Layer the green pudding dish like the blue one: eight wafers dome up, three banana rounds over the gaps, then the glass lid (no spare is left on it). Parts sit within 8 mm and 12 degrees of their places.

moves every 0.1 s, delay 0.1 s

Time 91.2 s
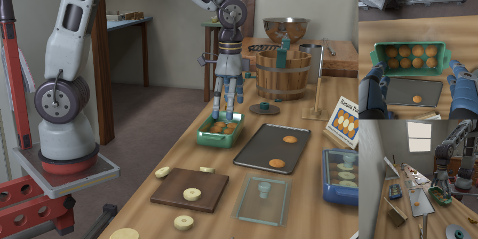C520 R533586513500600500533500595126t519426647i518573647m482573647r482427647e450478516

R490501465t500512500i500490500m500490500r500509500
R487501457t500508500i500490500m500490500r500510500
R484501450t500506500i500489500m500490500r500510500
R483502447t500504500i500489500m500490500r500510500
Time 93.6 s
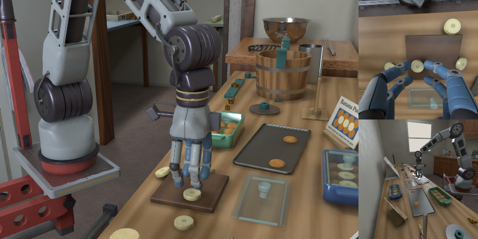C520 R505593424500600500533500595027t519478646i518521646m482521646r482479646e449483484

hold
R500506499
R499511498
R499514498
R499512499
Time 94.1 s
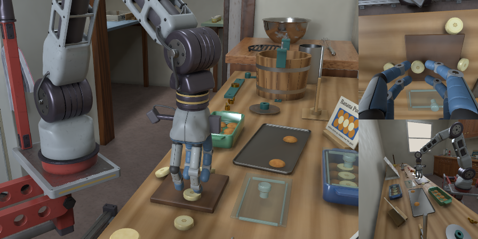C520 R505595423500600500533500595029t519478646i518522647m482522646r482478646e450484483

R500511500
R500509500
R500506500
hold
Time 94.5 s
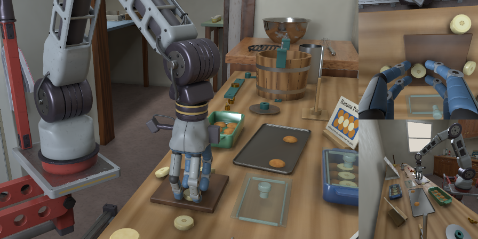C520 R504600423500600500533500595029t519478646i518522647m482522646r482478646e451485481

hold
Rt500501500i500498500m500499500r500501500
R500499500t500505500i500495500m500495500r500505500
hold
Rt500505500i500495500m500495500r500505500
